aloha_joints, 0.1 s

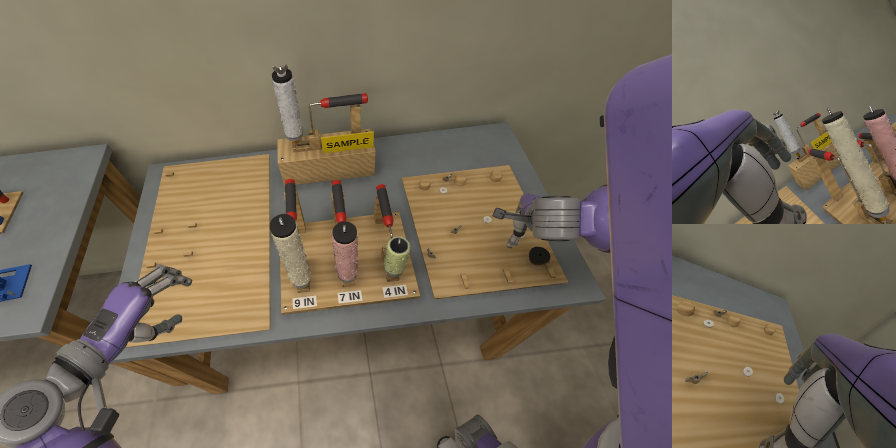R joints 53 74 -50 132 31 -98 110, 391 -350 156, 1 0 -100, 55 -84 0, 45, tips 15 6 125, 15 88 126, 7 43 74, -10 40 66. L joints 54 55 -5 78 115 -71 -53, 550 334 312, 27 -53 -81, -58 58 -58, 51, tips 15 -14 124, 24 -80 125, 6 -79 125, -10 -40 66. Torso joints 448. Base. Camera 212 189 861, 49 -24 -84, -51 -86 -6
[0.945, 0.955, -0.080, 1.353, 2.006, -1.234, -0.929, 0.53, 0.015, -0.014, 0.124, 0.024, -0.080, 0.125, 0.006, -0.079, 0.125, -0.010, -0.040, 0.066, 0.917, 1.285, -0.865, 2.302, 0.542, -1.708, 1.913, 0.46, 0.015, 0.006, 0.125, 0.015, 0.088, 0.126, 0.007, 0.043, 0.074, -0.010, 0.040, 0.066, 0.448, 0.000, 0.000, 0.000]

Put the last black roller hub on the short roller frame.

[0.946, 0.955, -0.081, 1.353, 2.005, -1.234, -0.929, 0.53, 0.015, -0.014, 0.124, 0.024, -0.080, 0.125, 0.006, -0.079, 0.125, -0.010, -0.040, 0.066, 0.776, 1.399, -0.884, 2.258, 0.520, -1.583, 2.085, 0.47, 0.015, 0.006, 0.125, 0.015, 0.088, 0.126, 0.007, 0.043, 0.074, -0.010, 0.040, 0.066, 0.448, 0.000, 0.000, 0.000]
